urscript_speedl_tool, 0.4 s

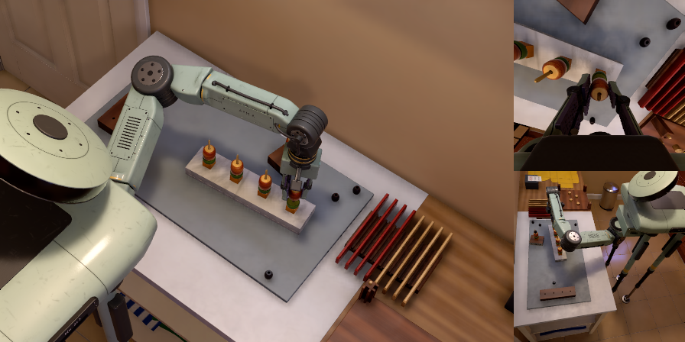R 178 1527 995, 0 100 0, 98 0 -19, 29. Base. Camera 1649, 5 82 56, 100 -6 0

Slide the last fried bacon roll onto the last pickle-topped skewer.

speedl(in_tool([-0.003, -0.001, 0.042, 0.01, 0.00, 0.00]), a=5)
rq_move(160)
set_base([0.000, 0.000, 0.000])
